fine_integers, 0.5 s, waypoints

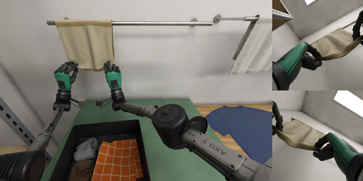R 685 52 1224, 92 14 38, -39 5 92, 9, tips 15 32 125, 24 55 126, 6 57 126, -10 41 66, -21 39 60. L 704 225 1225, 87 -32 38, 39 -4 -92, 8, tips 15 -32 125, 24 -54 126, 7 -57 126, -10 -40 66, -21 -39 60. Base. Head -9 31. Camera 103 -13 1435, 83 -13 -55, -15 -99 0
68540,5195,122381,8016,10348,14049,900,1517,3194,12452,2419,5483,12586,609,5705,12571,-990,4073,6560,-2149,3897,5960,70415,22514,122481,-7115,11408,-15845,795,1514,-3241,12460,2440,-5365,12594,650,-5706,12559,-982,-4025,6612,-2112,-3934,5964,0,0,0,-1500,5489

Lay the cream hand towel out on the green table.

68540,5195,121581,7977,10319,14061,0,1513,4208,12417,2332,4620,12507,620,4657,12536,-1005,4083,6526,-2127,3899,5961,70613,22485,121681,-7002,11399,-15817,0,1510,-3971,12454,2335,-4644,12511,670,-4988,12540,-984,-4025,6611,-2087,-3899,5940,-17,0,0,-1489,5459
